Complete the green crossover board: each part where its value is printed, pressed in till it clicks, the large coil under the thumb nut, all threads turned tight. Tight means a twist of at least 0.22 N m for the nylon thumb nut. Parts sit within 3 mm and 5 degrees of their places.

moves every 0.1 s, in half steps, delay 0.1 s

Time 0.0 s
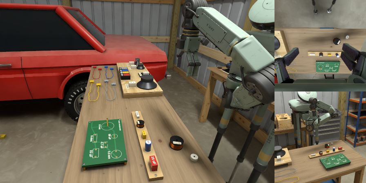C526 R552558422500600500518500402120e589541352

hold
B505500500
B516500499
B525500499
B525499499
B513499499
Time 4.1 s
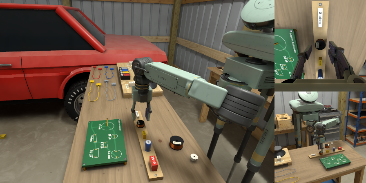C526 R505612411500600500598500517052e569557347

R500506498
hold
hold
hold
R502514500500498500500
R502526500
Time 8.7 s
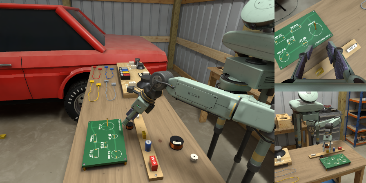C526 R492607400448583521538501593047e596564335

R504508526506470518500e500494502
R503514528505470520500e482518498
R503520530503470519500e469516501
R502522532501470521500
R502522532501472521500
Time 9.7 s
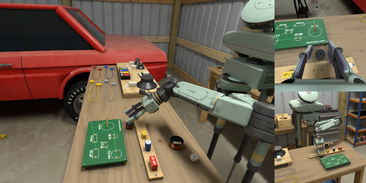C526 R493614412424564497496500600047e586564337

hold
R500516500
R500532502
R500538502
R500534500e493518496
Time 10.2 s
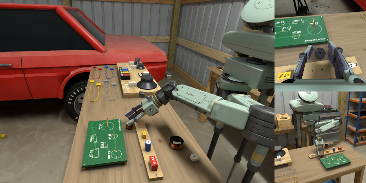C526 R493619412424564497496500600047e585566337

R502524500e497510497
R502512500e501504496
Re500502498
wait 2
R500500500500500500480
hold
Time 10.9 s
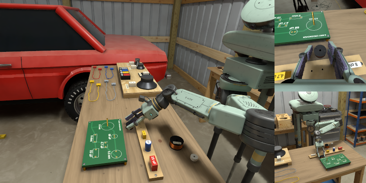C526 R493623412424564497496500600047e584569336

hold
hold
hold
hold
hold
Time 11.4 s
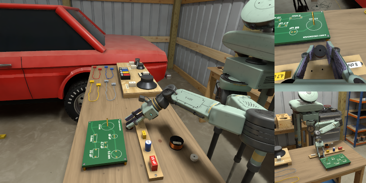C526 R493623412424564497496500600037e584569336

hold
hold
hold
R498498501
R497482503501500496500
R496466509500500490500
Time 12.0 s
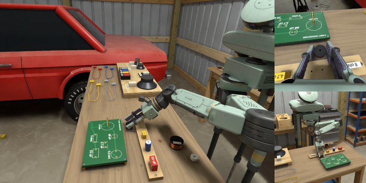C526 R493623412424565497496500600036e584569337

R493468521499500479500
R490476533499500469500e449468531
R487486536501500463500e435494531
R486490538503500462500e432500535
R489494536503500462500e437490540
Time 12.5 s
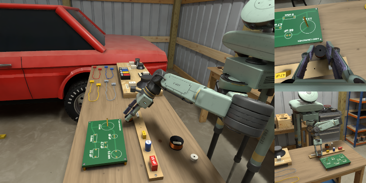C526 R490616419443582497496500600036e574562343

R489494534501500463500
R488498532501500463500
R486500530501500463500
R487504526501500463500
R488506524501500463500
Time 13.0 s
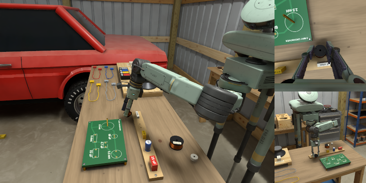C526 R487615428475597499496500600036e557560354

R488508522501500463500
R486508521500500465500
R488510522501500463500
R488510524501500463500e452512560
R488512522501500463500e454516563
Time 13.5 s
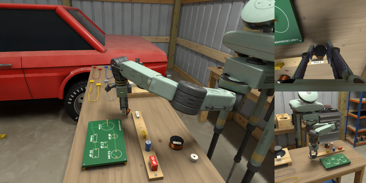C526 R484618435511599501496500600036e542563369

R489512518501500463500
R492522515501500463500e460528562
R494526509500500467500e466516562
R497518505501500480500e482502541
R500508502500500494500e496492516
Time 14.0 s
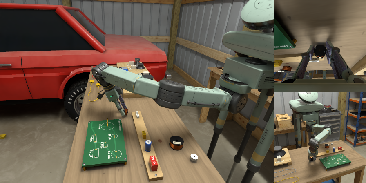C526 R481623439543590502496500600036e531569386

R500504498e500492502
Re500498498
R498504500
hold
hold
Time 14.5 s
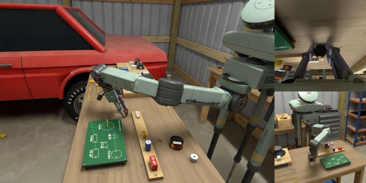C526 R481623439544590502496500600036e530568388

R500502500500500500510
R500500500
hold
R500496500501500504500
R502496500500500516500
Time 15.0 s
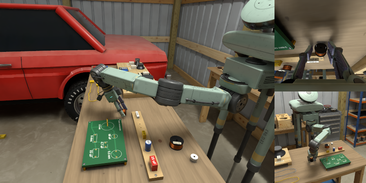C526 R481623439544590502496500600047e530568388

R504498499499500529500
R504496499499500537500
R504496499499500537500
R506498500499500537500e537478449
R508498500499500537500e533494449
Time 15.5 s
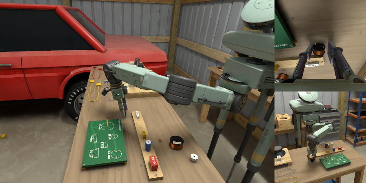C526 R482623439517599500496500600047e537561378

R506496500500500535500e528508453
R506498501500500535500e528512455
R504500501500500535500
R506498500499500537500e531492466
R508498500499500537500e527504466
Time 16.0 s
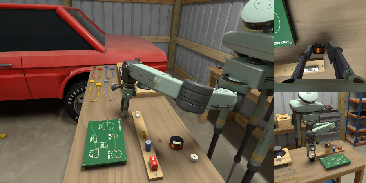C526 R484622439482598499496500600047e545560366

R506500500500500535500e520518468
R504500499500500535500
R506500500499500537500
R508500500499500537500
R506500500500500535500
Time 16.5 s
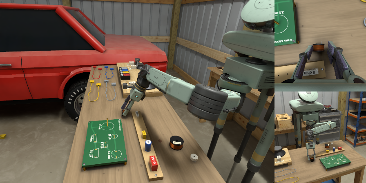C526 R486622439450586498496500600047e552561358

R506502500498500534500
R506500501498500533500
R504500501499500520500
hold
R500502500
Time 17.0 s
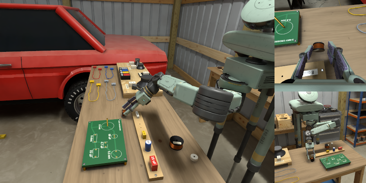C526 R487622439429571497496500600047e555561355

R500502500500500500500
hold
hold
R499502498510498500500
R498504493522496501500
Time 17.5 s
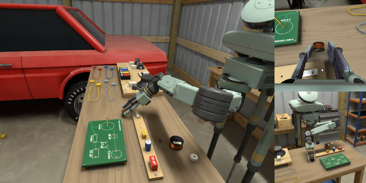C526 R487622439429571498496499600047e555561355

R496504491526496502500
R498504493524496502500
R499504498515498499500
hold
hold
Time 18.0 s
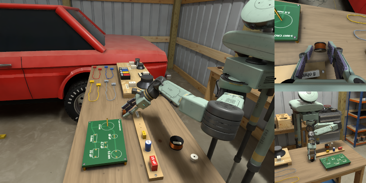C526 R487623437429570508493481598047e561570348

R500500500500500500480
hold
hold
hold
hold
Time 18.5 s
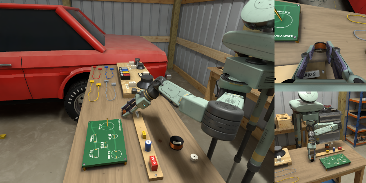C526 R487623437429570508493481598037e561570348

hold
hold
hold
R500500500499500498500
R498492500495502486500
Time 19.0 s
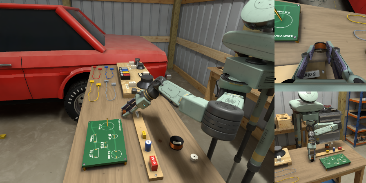C526 R487623437429570508493481598037e561570348

R496484499492506475500
R494482500489506468500
R494488500489506468500
R493490502490506467500
R494492500489506468500
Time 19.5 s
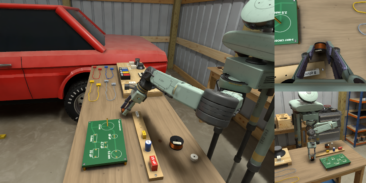C526 R485620437449586505494491599037e558563353

R494494500489506468500
R494498500487506468500
R496500501487506468500
R496500501489506468500
R494500500490506467500
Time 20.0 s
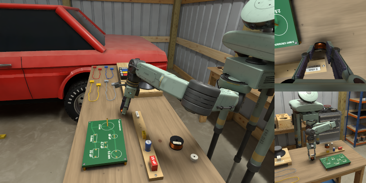C526 R484619438477597498499502600037e549560362

R494504500490506467500
R495504503489506468500
R496504501487506468500
R496504501487506468500
R496506501487506468500
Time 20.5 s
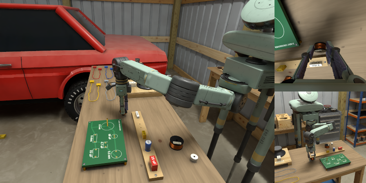C526 R483620438508599488507511599037e538561375

R496504501489506468500
R496504501491506471500
R498506501492504482500
R500508500496502493500e496496517
R502506500e502484507
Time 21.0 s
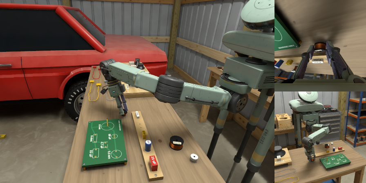C526 R482622438531593480515517597037e530565389

R500502500e503484505
Re501492502
hold
hold
R500500500502500500517
hold
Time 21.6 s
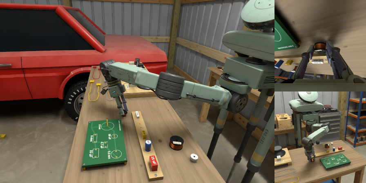C526 R482622438531593479515517597037e530563391

R500500498500500500500
hold
hold
hold
hold
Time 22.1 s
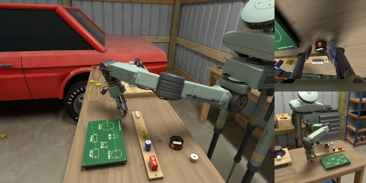C526 R482622438530593480515516598054e531563390

hold
R500498500500496506500
R502498500502488517500
R504498501502484525500
R504500501503484530500
R502502500503482530500
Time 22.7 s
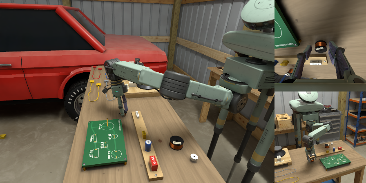C526 R482622438519597483504517598054e533560385

R502500500503482528500
R504500501503482528500e522498460
R504500501503482528500e516516459
R502502500503482528500e514524460
R502502500503484528500e516514467
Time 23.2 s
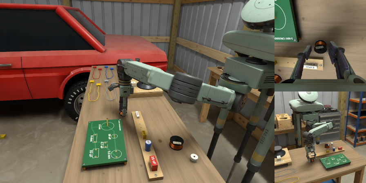C526 R483622438495599486483513598054e540558375

R502502500503482530500e515510471
R504500499503482528500e513514474
R504502501503484528500e510516478
R502502500501484527500
R502500500501486521500
